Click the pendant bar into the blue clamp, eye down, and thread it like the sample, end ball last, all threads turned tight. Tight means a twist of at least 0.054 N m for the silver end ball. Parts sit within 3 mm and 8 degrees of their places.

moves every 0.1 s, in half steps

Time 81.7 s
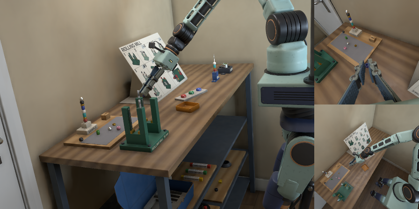C519 R476611607435571474463500593011e586503626

R572472575499520498500
R571472577499520498500
R572474579500520500500
R574476578500522500500e579482481
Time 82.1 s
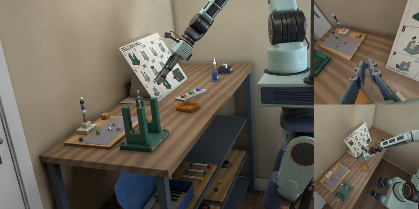C519 R492605624432571485478500598011e603497623

R574476578500522500500
R574478578500520500500
R572480579500520500500
R572482579500522500500
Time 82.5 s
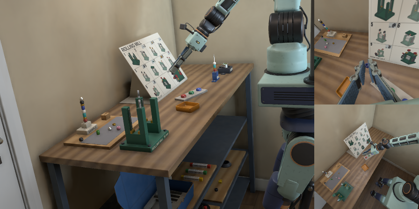C519 R507600639430571494492500600011e618494618

R575484580502522499500
R575486580502522499500
R575488580500522500500e539496479
R576488581500522500500e537500483
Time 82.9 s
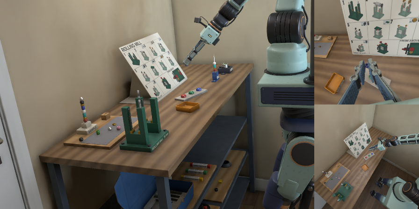C519 R525597659430571508511500599011e628492612

R575490580500522500500e529500486
R574494578499522498500e523500487
R575494580500522500500e521504491
R575494580500518500500e519506497
